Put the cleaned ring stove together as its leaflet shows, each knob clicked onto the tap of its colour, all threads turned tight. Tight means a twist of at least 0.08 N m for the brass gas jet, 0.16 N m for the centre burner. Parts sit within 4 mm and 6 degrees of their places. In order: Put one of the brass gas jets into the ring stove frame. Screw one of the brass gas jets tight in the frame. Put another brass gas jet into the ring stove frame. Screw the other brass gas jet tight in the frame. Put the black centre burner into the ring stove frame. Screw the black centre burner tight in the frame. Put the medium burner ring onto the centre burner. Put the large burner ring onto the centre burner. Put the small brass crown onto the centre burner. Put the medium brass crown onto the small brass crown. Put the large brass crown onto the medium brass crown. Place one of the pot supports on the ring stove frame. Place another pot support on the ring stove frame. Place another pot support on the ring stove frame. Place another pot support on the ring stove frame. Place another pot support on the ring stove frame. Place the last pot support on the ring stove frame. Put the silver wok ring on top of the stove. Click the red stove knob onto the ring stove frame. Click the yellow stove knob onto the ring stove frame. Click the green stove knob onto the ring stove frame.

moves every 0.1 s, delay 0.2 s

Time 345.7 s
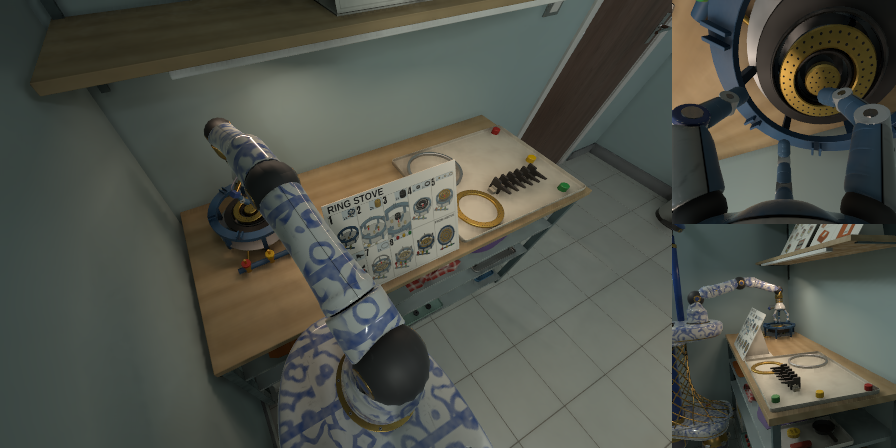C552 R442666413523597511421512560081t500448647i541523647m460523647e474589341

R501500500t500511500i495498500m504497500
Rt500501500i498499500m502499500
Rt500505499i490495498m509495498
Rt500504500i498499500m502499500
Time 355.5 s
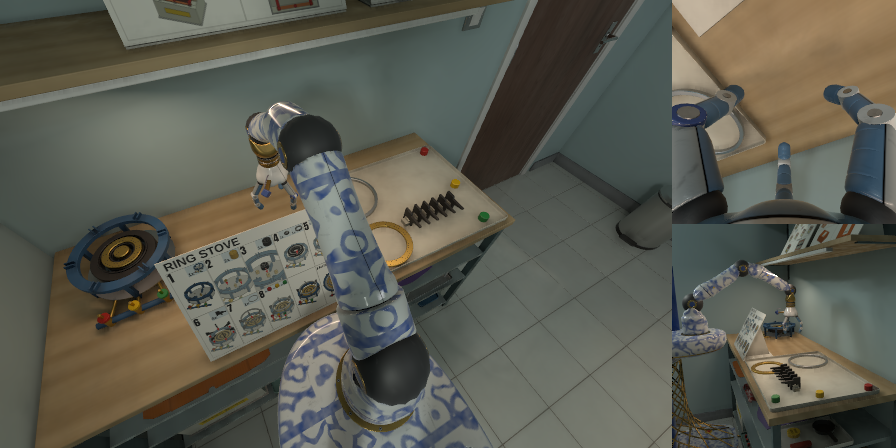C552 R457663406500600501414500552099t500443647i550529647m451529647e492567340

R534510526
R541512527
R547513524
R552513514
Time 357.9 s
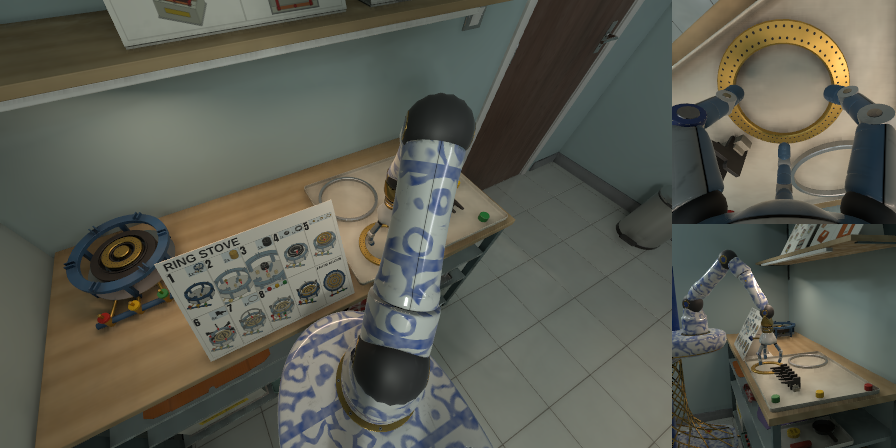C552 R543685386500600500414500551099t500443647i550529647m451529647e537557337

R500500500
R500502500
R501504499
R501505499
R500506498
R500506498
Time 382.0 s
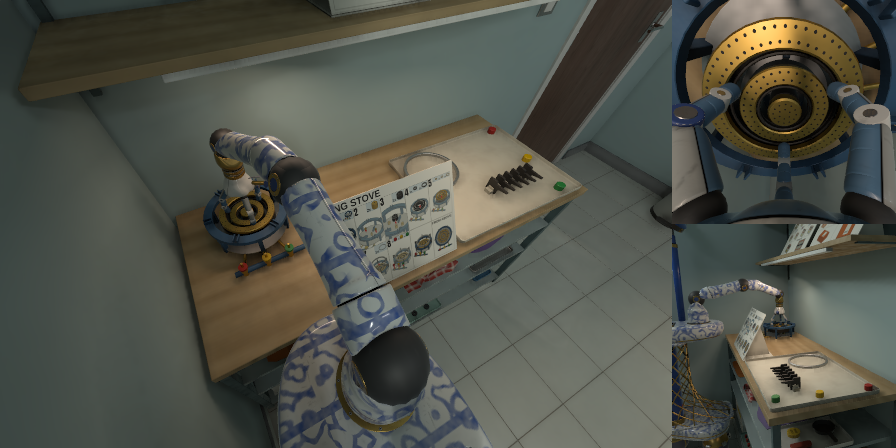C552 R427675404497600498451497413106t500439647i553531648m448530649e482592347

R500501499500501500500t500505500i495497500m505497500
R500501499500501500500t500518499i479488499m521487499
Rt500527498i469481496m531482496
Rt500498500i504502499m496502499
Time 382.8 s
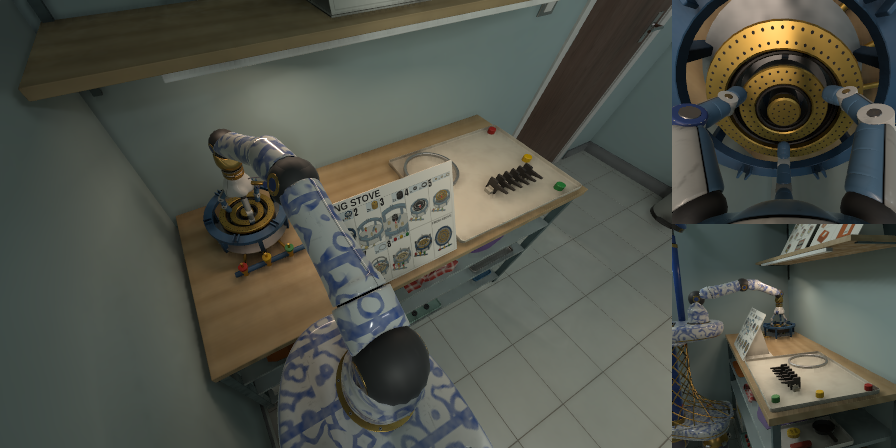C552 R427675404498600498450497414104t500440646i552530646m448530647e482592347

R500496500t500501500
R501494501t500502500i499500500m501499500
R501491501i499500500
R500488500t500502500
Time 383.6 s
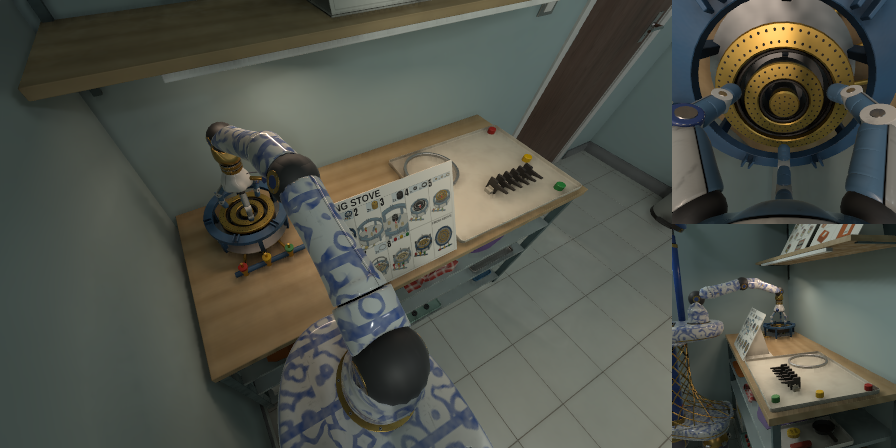C552 R428669404498600498450497414105t500439646i552531647m448530647e482589347

hold
hold
R501499500502512500500
R501498500504523500500t500505500i493496500m507496500
R501497499505528500500t500502500i498499500m502499500
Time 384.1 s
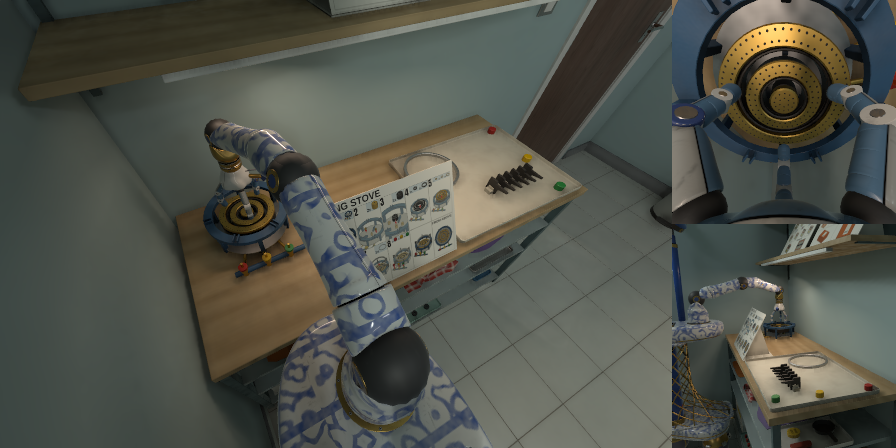C552 R427668404498600498449497414105t500439647i552531647m448530647e483588346

R501498499505526499500t500505500i493496500m507496500
R501499499504517499500t500499500i502501500m498501500
R500499499502507500500t500499500
hold
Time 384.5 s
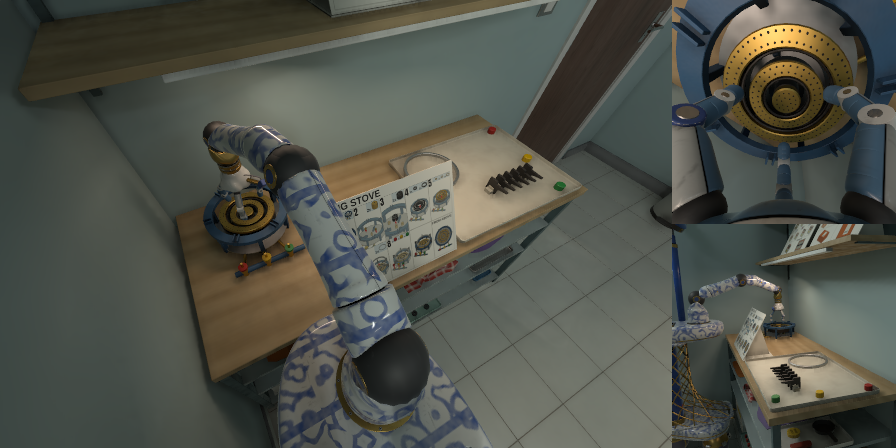C552 R428667404499600506421503439095t500443647i547528647m452527647e482582344

hold
hold
R500501500
R500504500
R500506501
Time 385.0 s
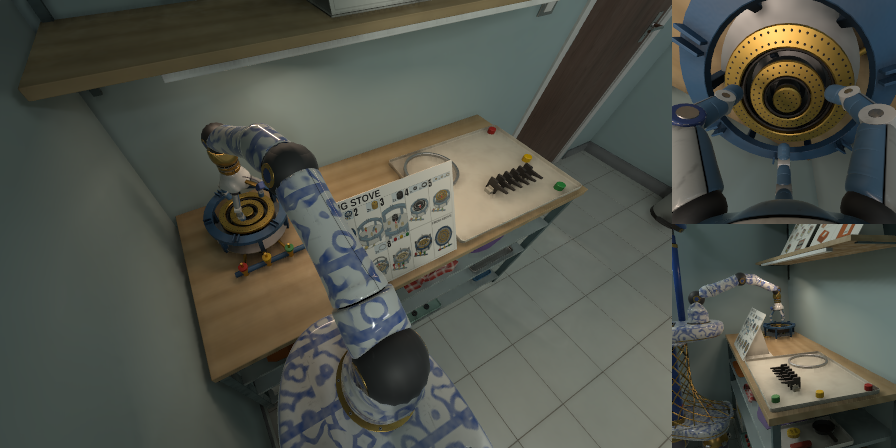C552 R428667404499600507419503441100t500442647i550529647m450529647e482582343

R500506501
R500505500
R500505499
R500506500
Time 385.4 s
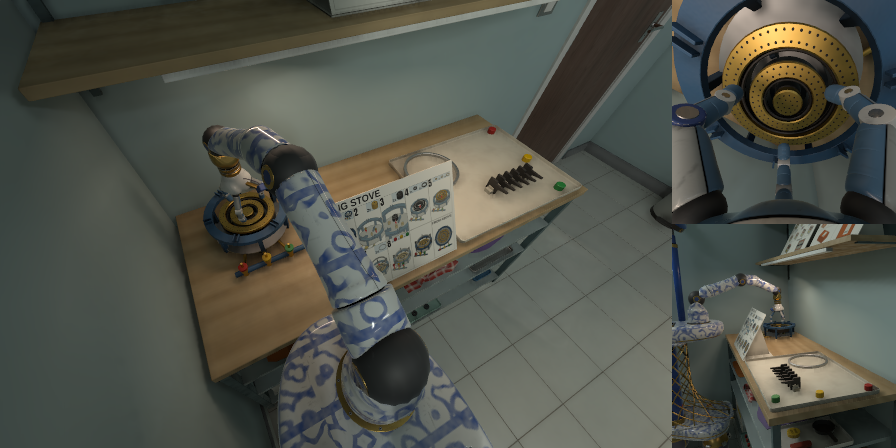C552 R428669404499600507419503441100t500442647i550529647m450529647e482583344

R500506500
R500506500
R501505500
R501504500
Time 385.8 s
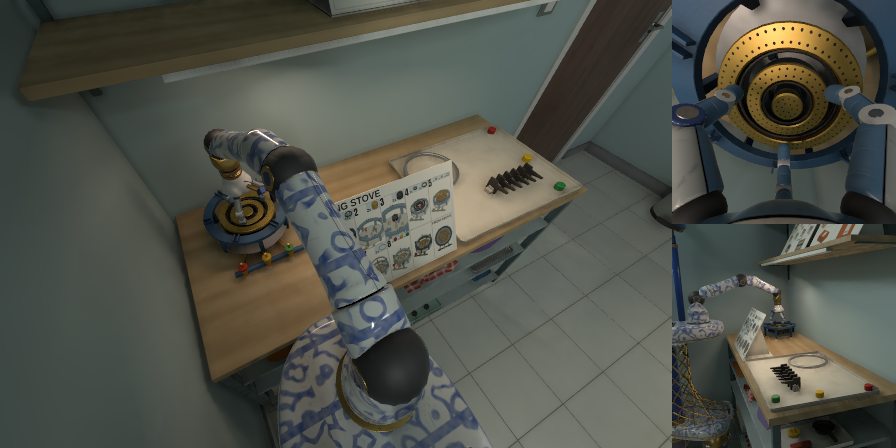C552 R428672404499600507419503441100t500442647i550529647m450529647e482584344

R500503500
hold
hold
hold
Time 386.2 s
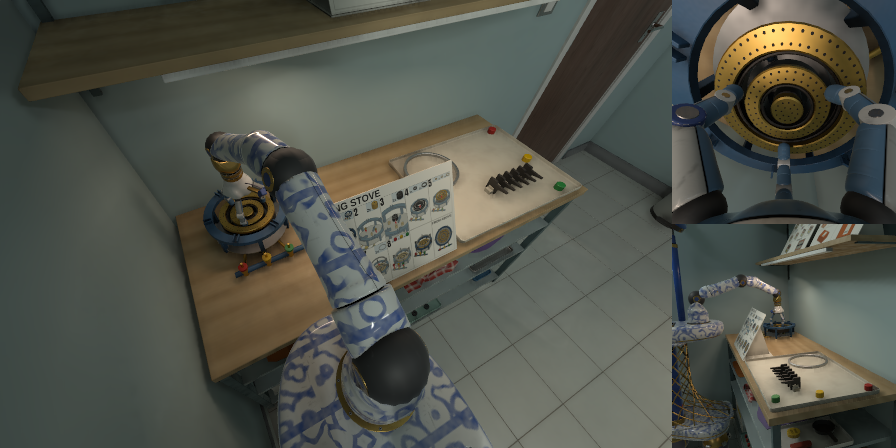C552 R428673404499600507419503441100t500442647i550529647m450529647e482585344

R500500499
R501501498
R501501497
R501500496
R500500495
R500500496
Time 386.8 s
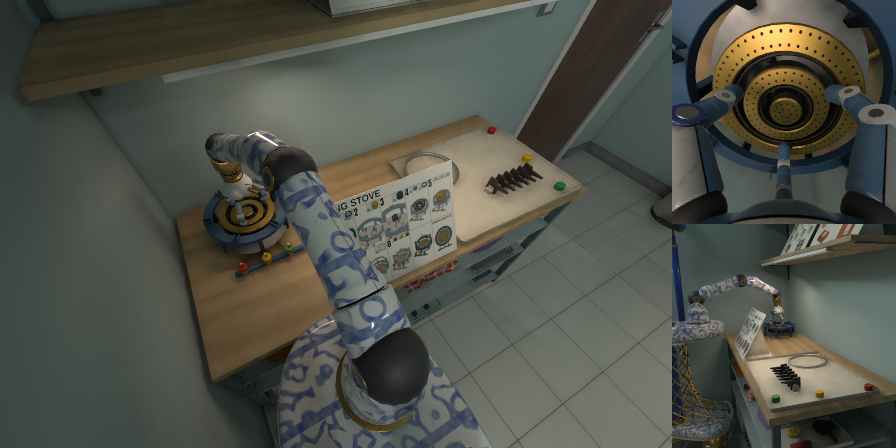C552 R428674404499600507419503441100t500442647i550529647m450529647e482584344

R501500495
R501500495i503502500
hold
R500500499
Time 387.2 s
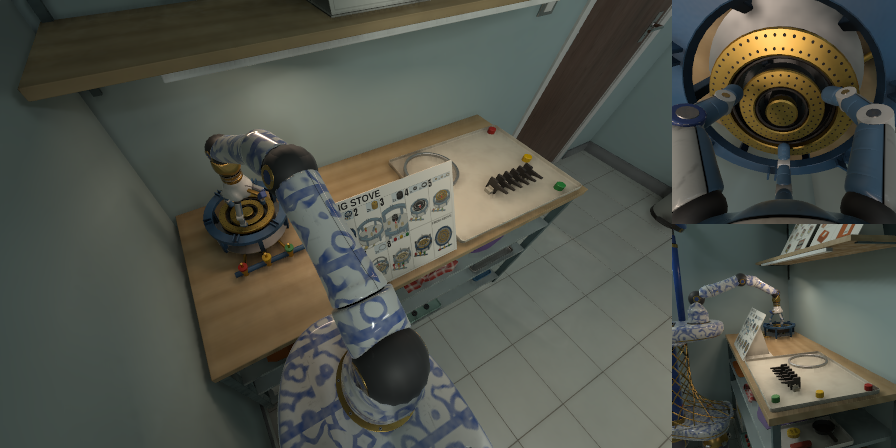C552 R428674402499600507419503441100t500442647i549529647m450529647e482582343

R500500499
Ri502501500
hold
R500500500i503501500
R500500502
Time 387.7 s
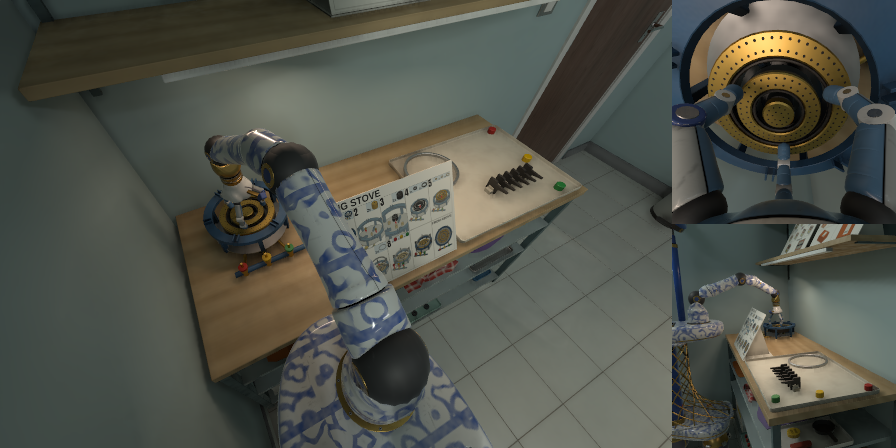C552 R428674401499600507419503441099t500442647i549528647m450529647e482581343

R500497503i504502500
R500492502
R500485500i501500500
R500480500i499499500
R500481500
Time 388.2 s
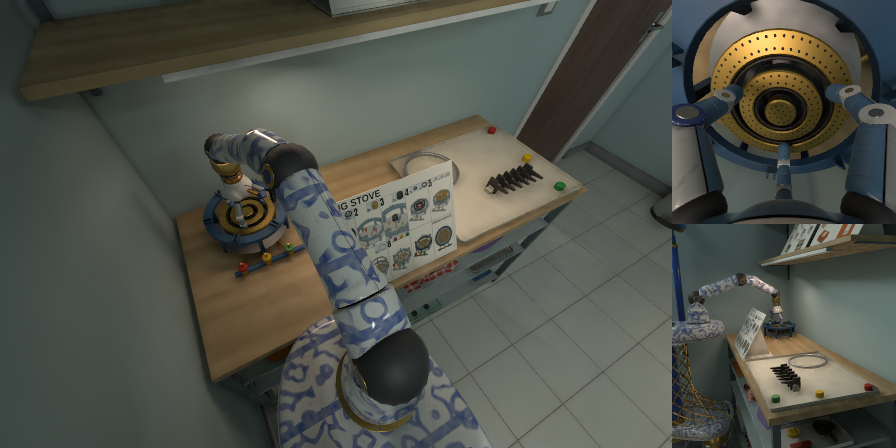C552 R428672402499600507419503441102t500442647i552530647m450529647e483581343

R500489501
R500496500i499500500
hold
hold
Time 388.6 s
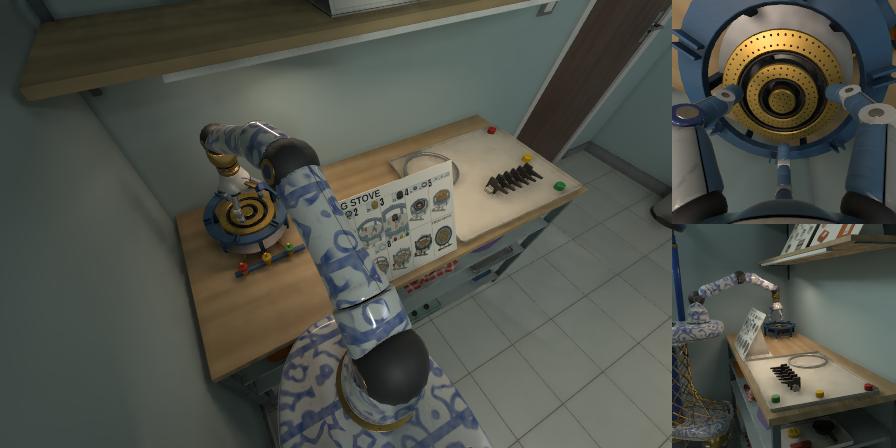C552 R428666402499600507419503441101t500442647i551529647m450529647e483579342

hold
R513500503500509500500t500505500i496498500m504498500
R526499506501519502500t500510500i491495500m509495500
R538498508502527503500t500511500i490494500m510494500
R543497509501531504500t500508500i490494500m510494500
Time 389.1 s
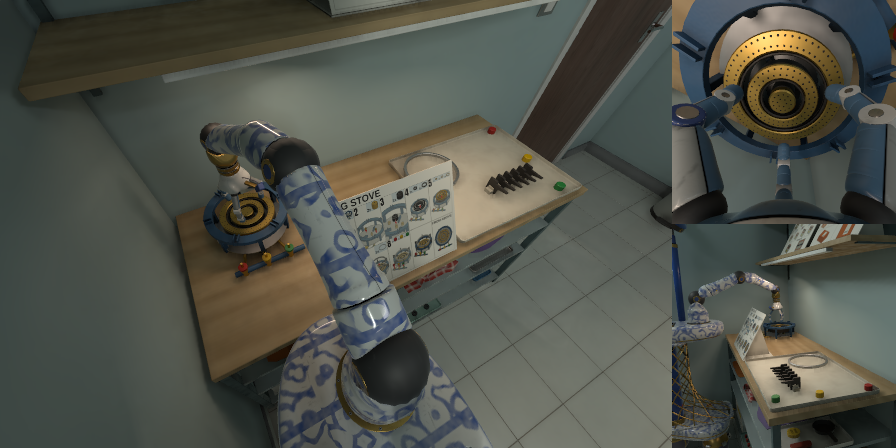C552 R432666403499600507415503448097t500444647i549529647m451528647e486575342

R547497511501534504500t500505500i490494500m510494500
R549498512501535504500t500508500i490494500m510494500
R550498511501535505500t500511500i489494500m511494500
R550498511501535505500t500512500i489494500m511494500
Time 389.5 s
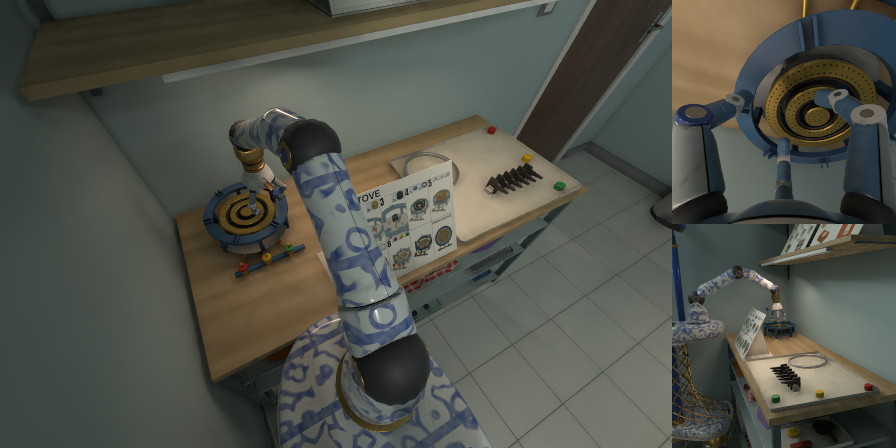C552 R449665407497599510400498491072t500454647i537521647m463521647e495567341

R550497511501535505500t500512500i490494500m509495500
R549497512500535506500t500510500i495497500m505497500
R548497511500535506500t500505500i496498500m503498500
R546498510500533505500t500502499i496498499m504498499
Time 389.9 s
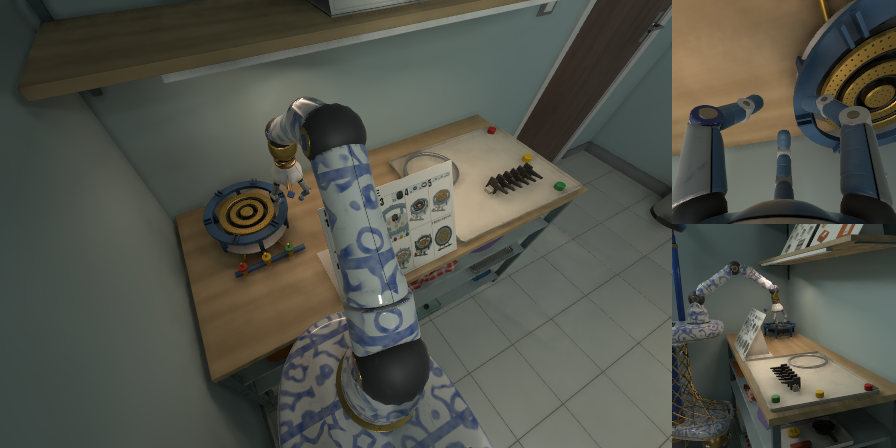C552 R470664412495599514409490540044t500468647i525515647m475515647e504561340

R539498509500528505500t500506498i490494496m510494496
R533499508500523505500t500501500i500499500m501500500
R525499506500517503500i502501501m498501501
R517499504500512502500t500498501
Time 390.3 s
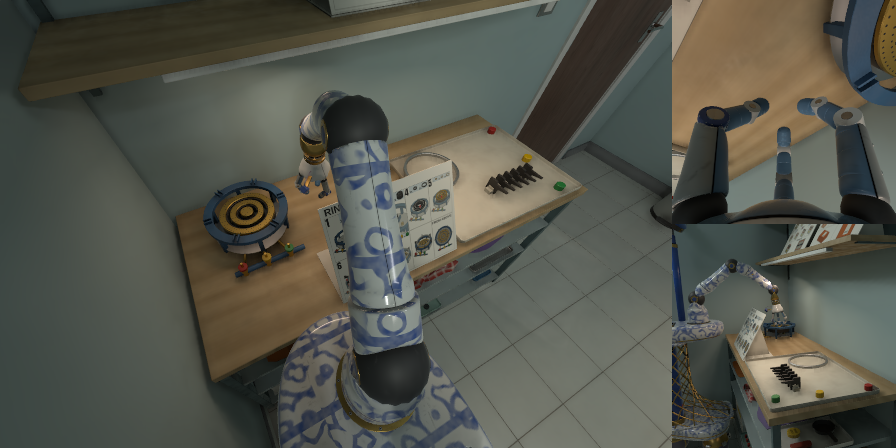C552 R487663416493598516436483575030t500475645i519511645m481511645e510559339

R509499502500507501500
hold
hold
hold
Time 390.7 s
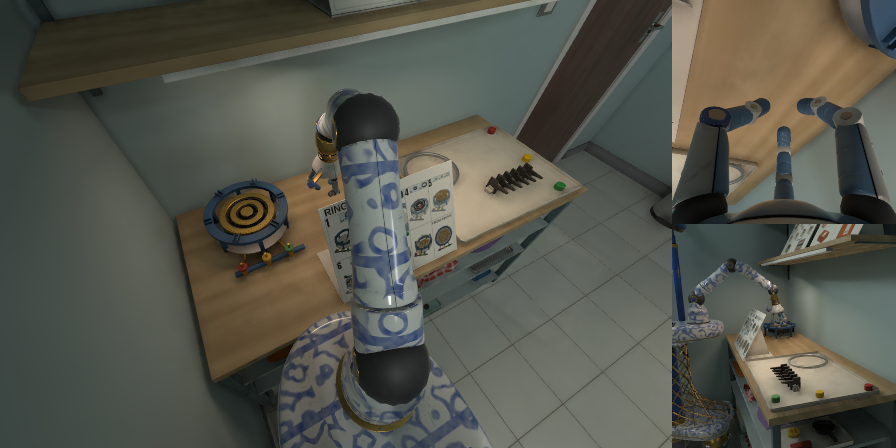C552 R493663418493598517450481584036t500473646i523513647m477513647e512558339

B500498500
B500493500
B499486500
B499479500
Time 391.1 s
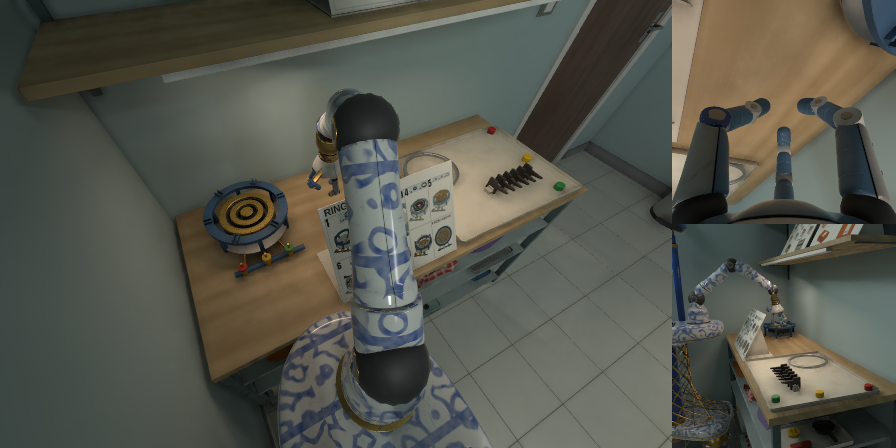C552 R494663418493598517449482584037t500473646i523513647m477513647e512558340

B499472500
B498465500
B498458501
B498453501
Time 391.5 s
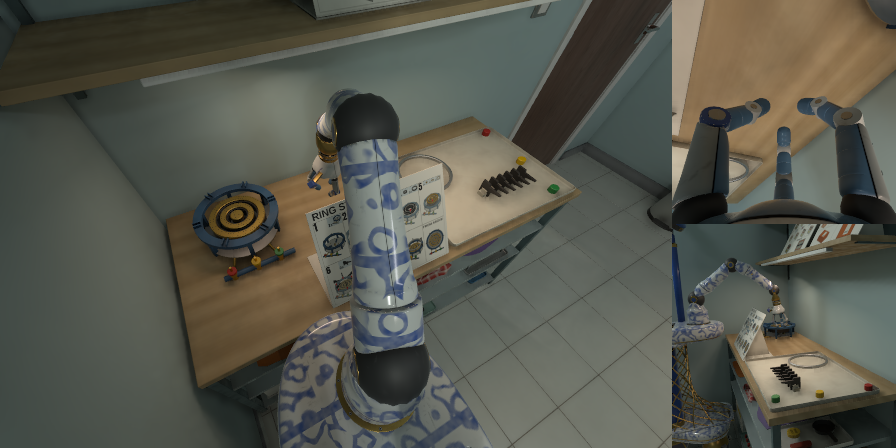C552 R494663418493598517449482584037t500473646i523513647m477513647e512558339

B498449500
B497446500
B497443500
B497441500
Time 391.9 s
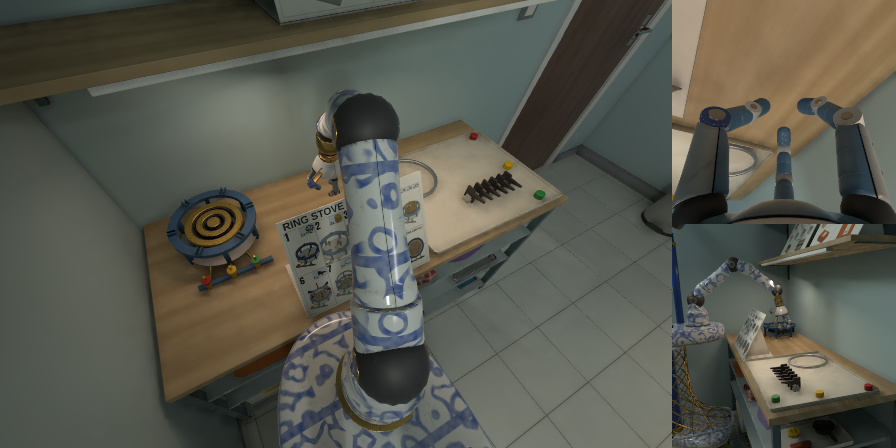C552 R493663418493598517449482584037t500473646i523513647m477513647e512558339

B497440500
B497441501
B497443501
B498445500
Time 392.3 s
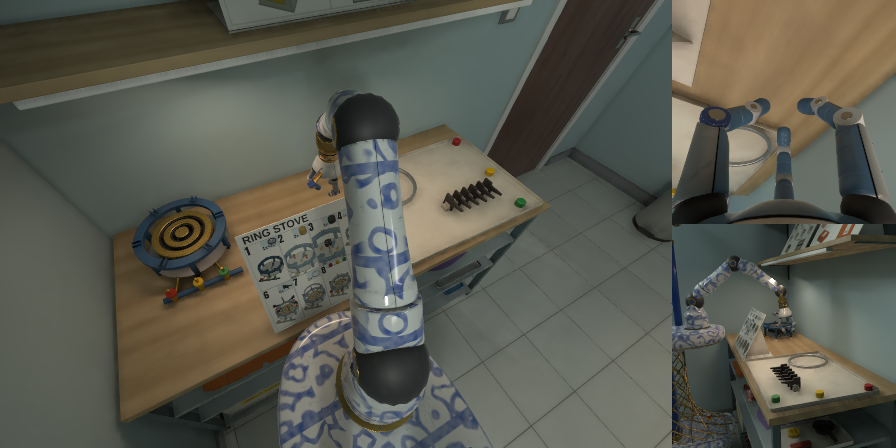C552 R493663418493598517449482584037t500473646i523513647m477513647e511558339

B498449500
B498453500
B498458500
B498464500
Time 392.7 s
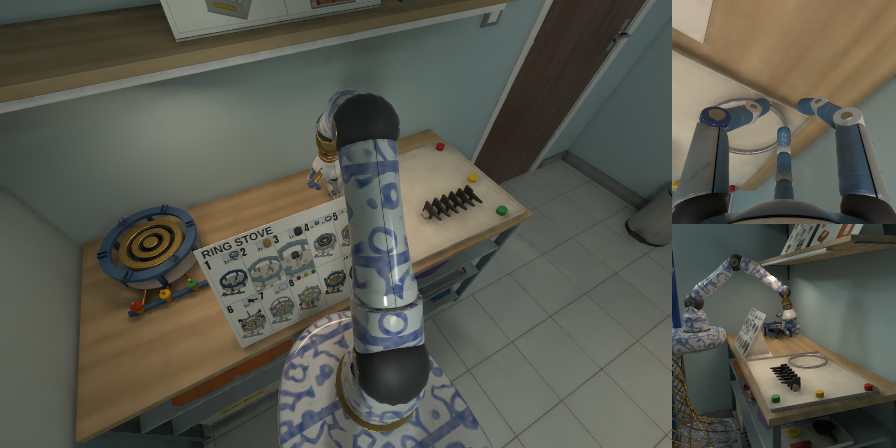C552 R493663418493598517449482584037t500473646i523513647m477513647e512558339

B498471500
B499477500
B499485500
hold
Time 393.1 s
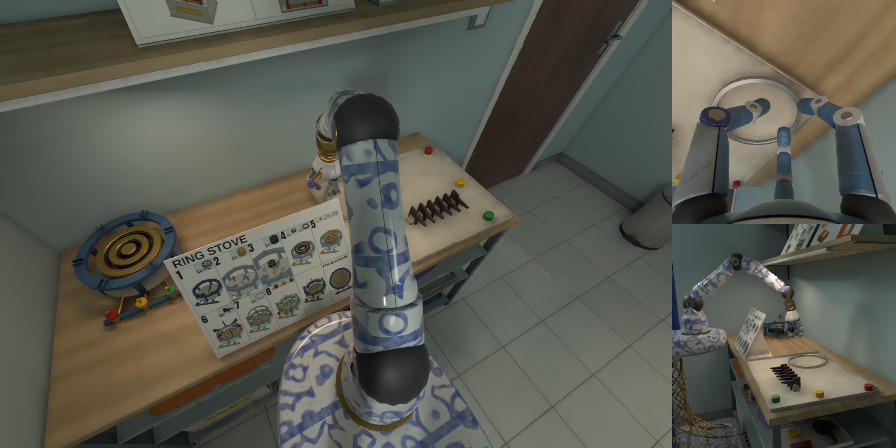C552 R493663418493598517449482584037t500473646i523513647m477513647e512558339

hold
hold
hold
hold
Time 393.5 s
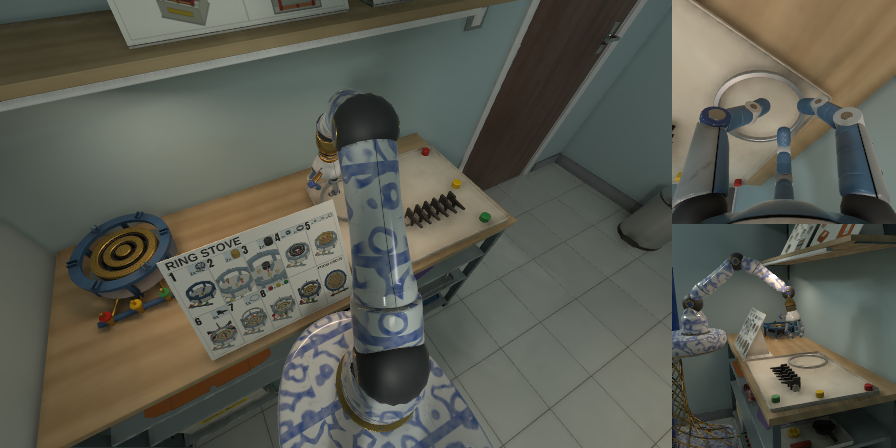C552 R493663418493598517449482584037t500473646i523513647m477513647e512558339

hold
R511500498500507502500
R524501496500515503500
R536501494500522505500
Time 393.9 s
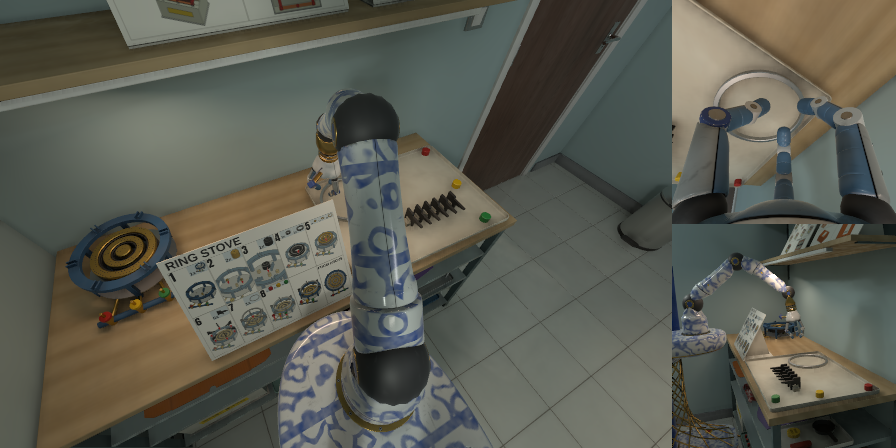C552 R495663418493598517452481586037t500473646i523513647m477513647e513558339

R541502493500526506500
R547503493499530507500
R550503492499532508500
R552503492499533508500
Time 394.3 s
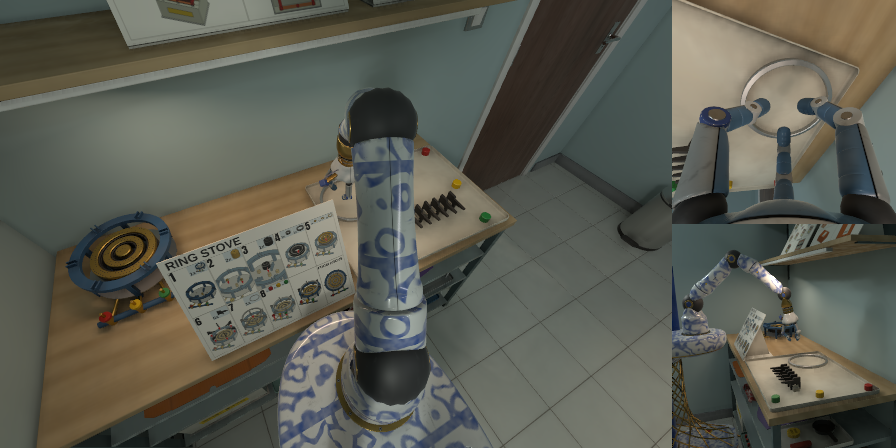C552 R511664415491598520487479597037t500473646i523513647m477513647e519555337

R552503492499533508500
R551502492499532508500
R552503491498532509500
R552503492498532509500
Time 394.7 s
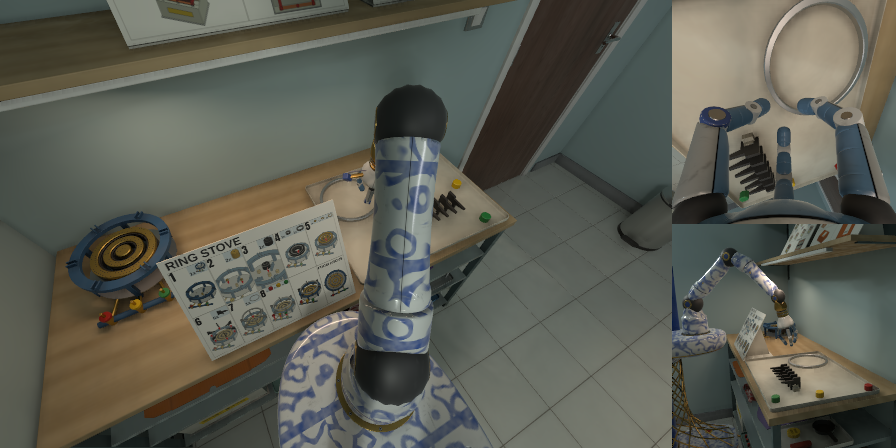C552 R533665412490597523535482592037t500473646i523513647m477513647e528553335

R551504492498532509500
R547504493499530509500
R544505493499527508500
R537507494499523507500
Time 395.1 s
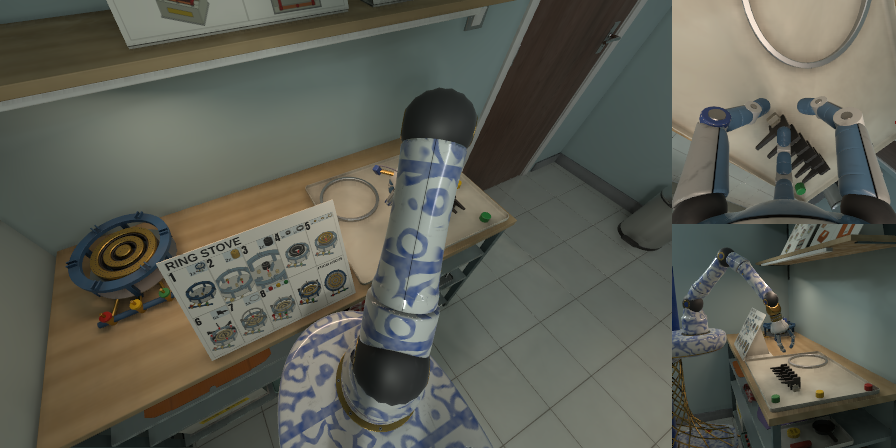C552 R554667409487596526574492567037t500473646i523513647m477513647e538555335

R528508495499518506500
R517510497499511504500
R507511499
R501508500500501500500
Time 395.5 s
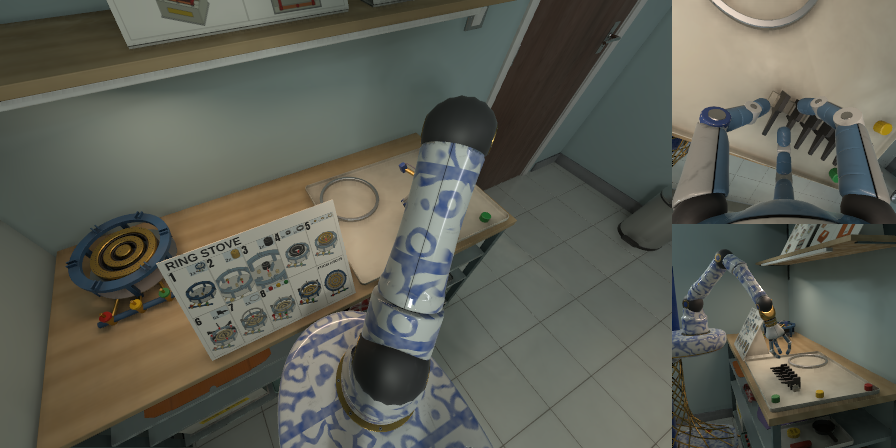C552 R566670407486595528589500545037t500473646i523513647m477513647e544558336

hold
hold
hold
R500507501
R500515502
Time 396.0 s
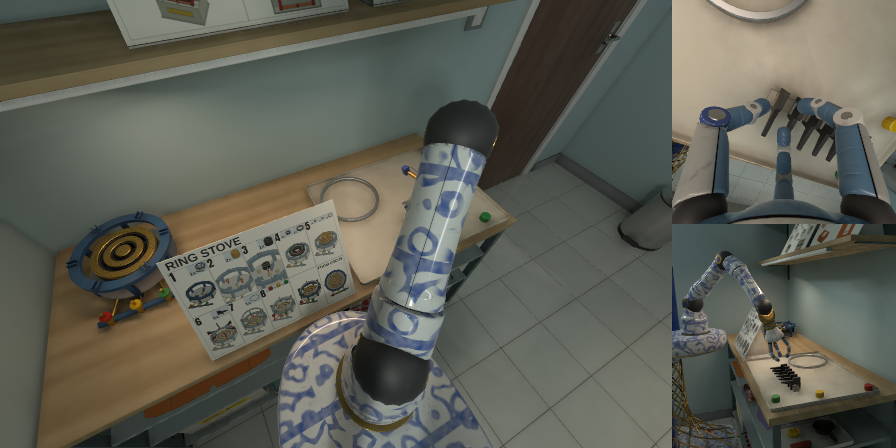C552 R566672407486595528590500544037t500473646i523513647m477513647e545559336

R500521503
R500522502
R500519501
R501514500500501499500
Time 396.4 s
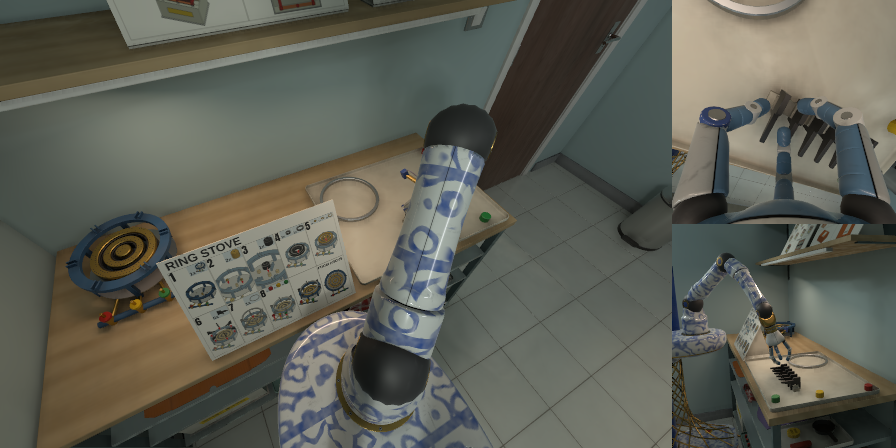C552 R566679408486595527590501544037t500473646i523513647m477513647e547564339

R500508500
hold
hold
hold
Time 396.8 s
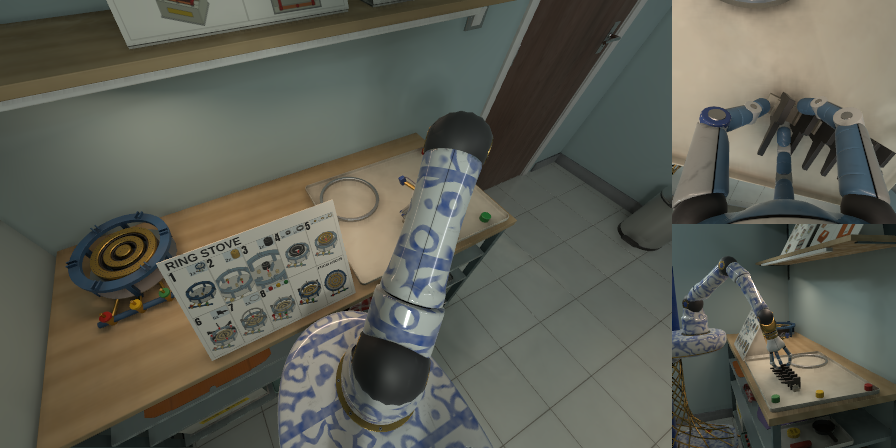C552 R566684408487595527590500543037t500473646i523513647m477513647e548566341

hold
hold
R501499501
hold
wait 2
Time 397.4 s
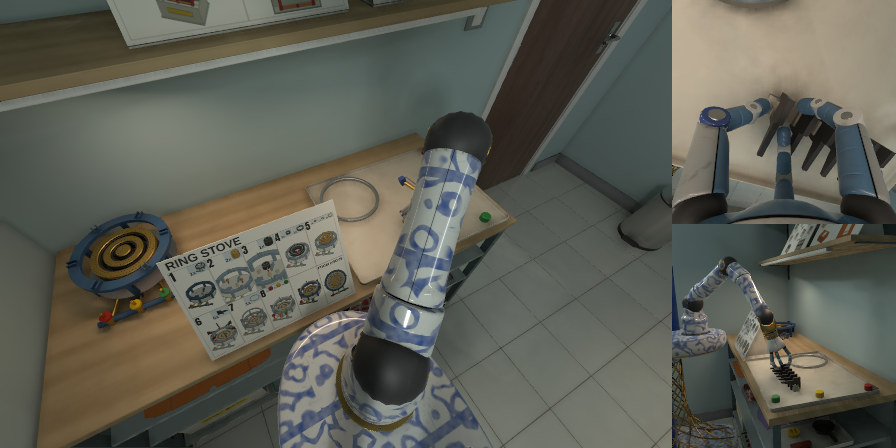C552 R566684409487595528590500543037t500473646i523513647m477513647e547566341

Rt500504500i495497500m505497500
R500501499
Rt500504500
R500502500t500504501i495497500m505497500
Rt500504500i495497500m505497500
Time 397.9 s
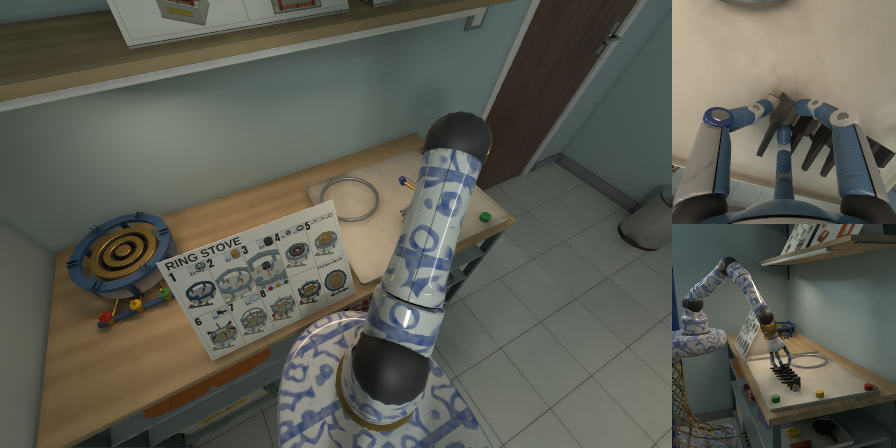C552 R566684408487595528590500543028t500477646i519511647m481511647e548566341

R500501500t500505500i495497500m505497500
R500501499t500506500i495497500m505497500
Rt500505500i495497500m505497500
R499501500t500505500i495497500m505497500
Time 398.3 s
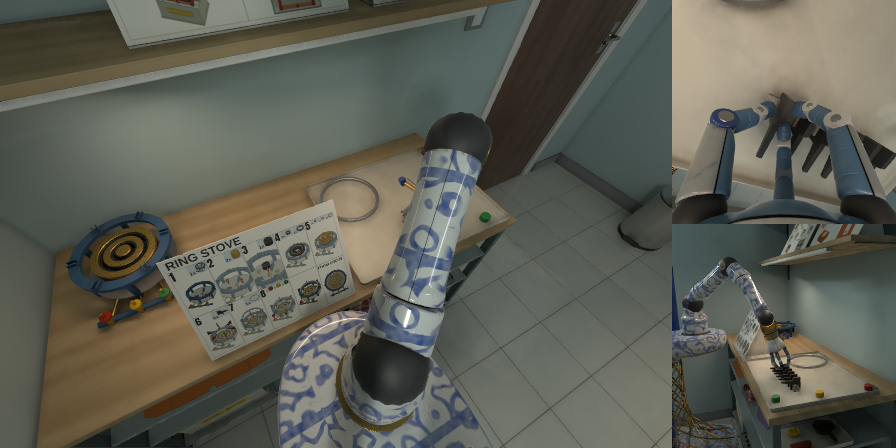C552 R567684408487595528590500543016t500483647i513508647m486508647e548567341

R499501500t500501500i495497500m506497500
Ri499499499m506496499
R500501500m506495499
Rt500506497i493496496m505495496
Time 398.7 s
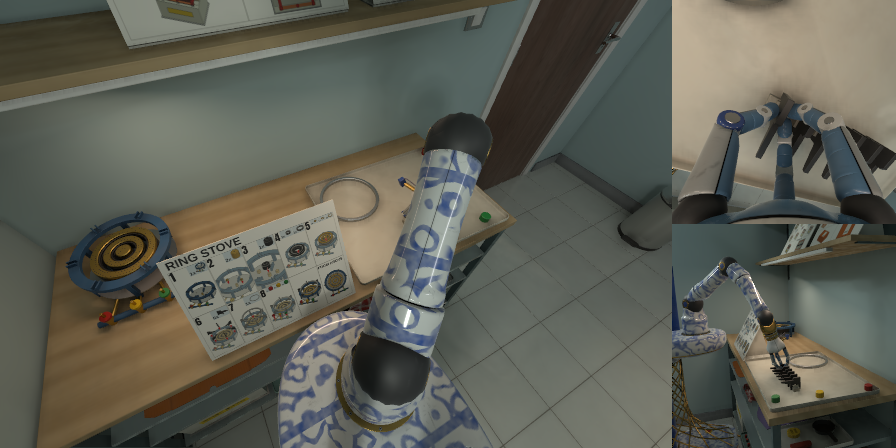C552 R566685408487595528590500543009t500484647i509506648m491506648e548567341

Rt500514494i484490491m513491491
Rt500520489i477486484m521486482
Rt500521488i478486483m522485481
R500498499
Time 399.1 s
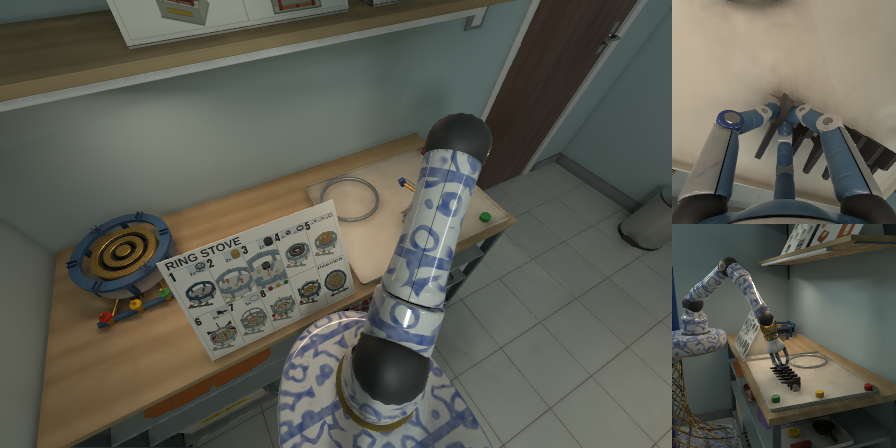C552 R566685408487595528590500543003t500486647i506505646m494505646e548567341

R500495499t500520489
R500491500
R500489500
R500487500
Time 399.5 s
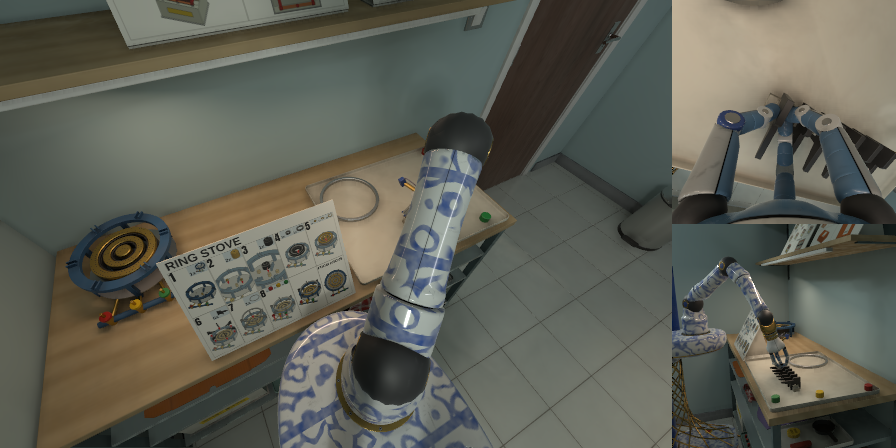C552 R566684408487595528590500543003t500486646i505505645m495505646e547566341

R500486500
R497484501500499500500
R492484501500497500500
R483486502500494500500
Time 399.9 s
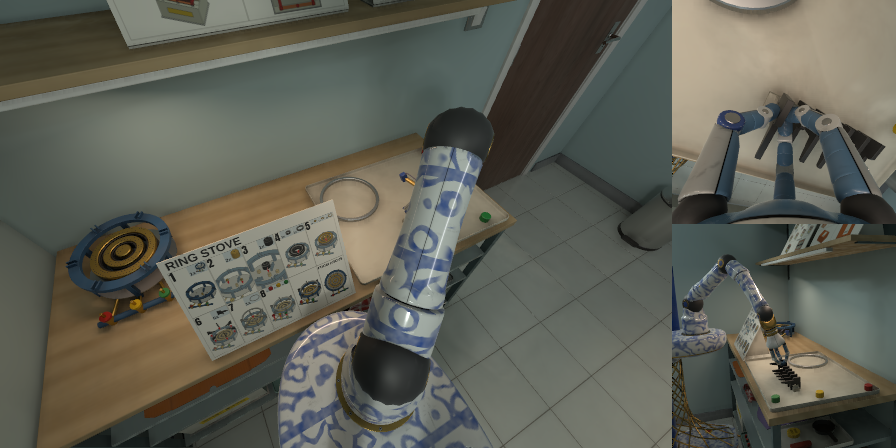C552 R566678408487595528590500544003t500486646i505505645m495505646e546563339

R472489503500491499500
R462491503500488499500
R454491504500485498500
R450492505500483498500
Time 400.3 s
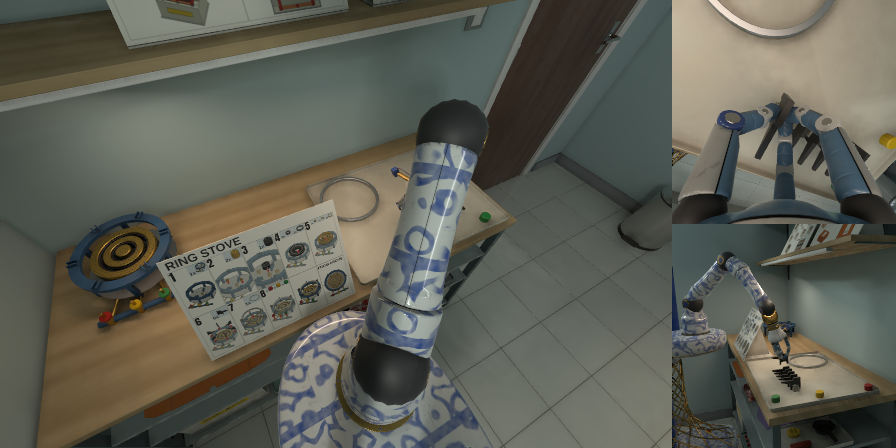C552 R555673409485595526584499554003t500486646i505505645m495505646e541559338

R447493506501482499500
R446493506501482499500
R446492505501482499500
R446492505501482499500
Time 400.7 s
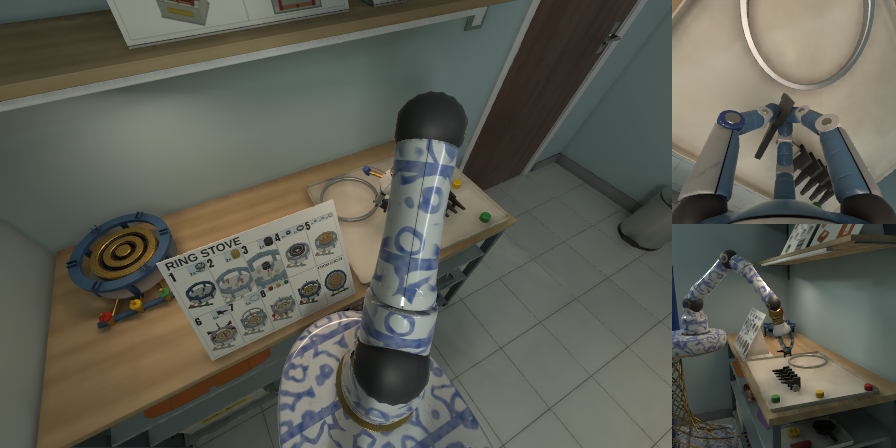C552 R534670411481595523568496573003t500486646i505505645m495505646e532556338

R446493506501482500500
R446493505502482500500
R446493503502482500500
R447492500502482500500
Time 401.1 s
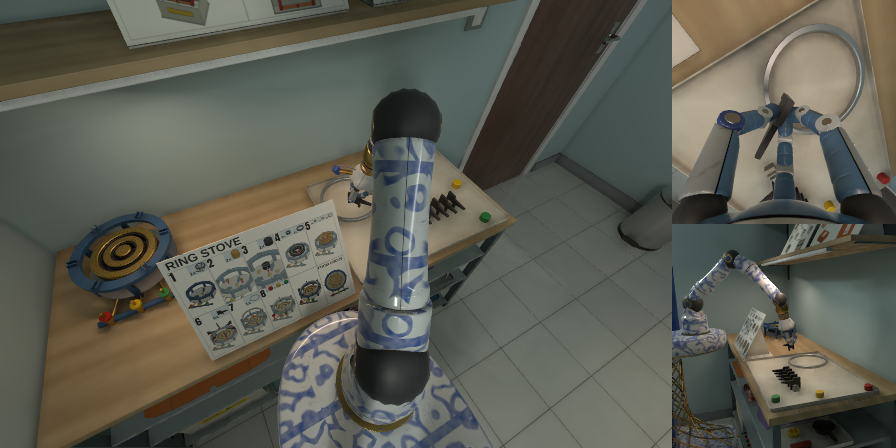C552 R511667413477595519547494588002t500486646i505505645m495505646e524556338

R447492498502482500500
R447492495503482500500
R447492491503482500500
R448492488503482500500
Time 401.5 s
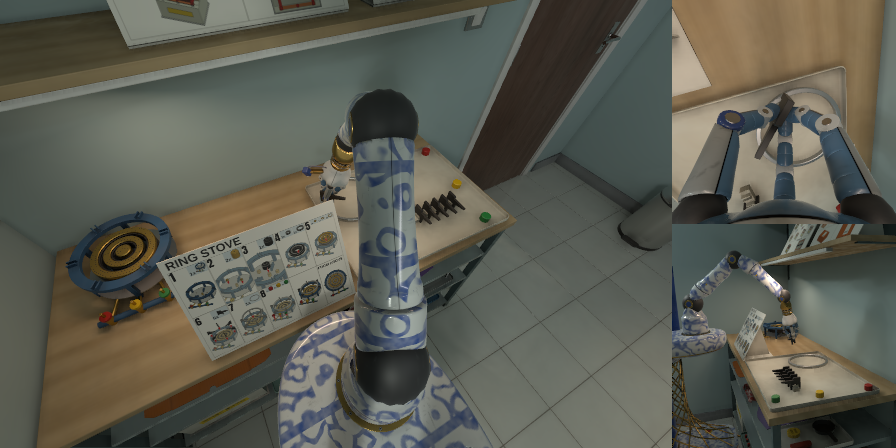C552 R489664412473595516522490597002t500486646i505505645m495505646e516556338

R448491485503483501500
R449491482503483501500
R450491481503482501500
R450492480503482501500
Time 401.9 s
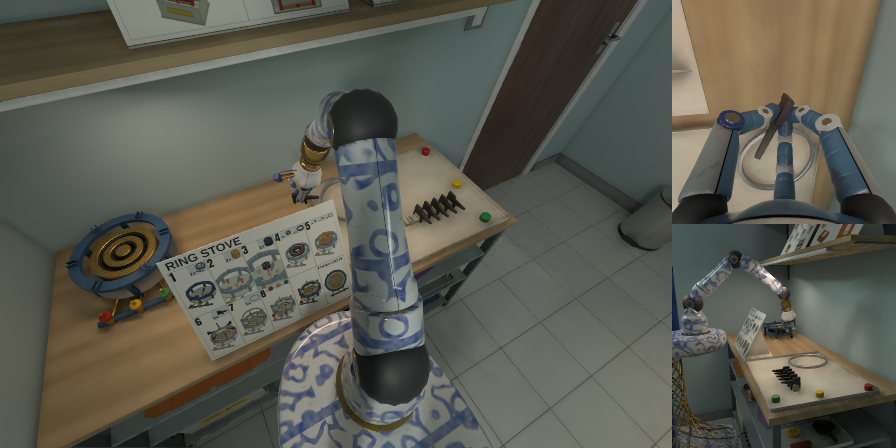C552 R467661406469594513498486599002t500486646i505505645m495505646e509555336

R450492481503482501500
R453492482504483501500
R455492482504484501500
R461493484503487502500
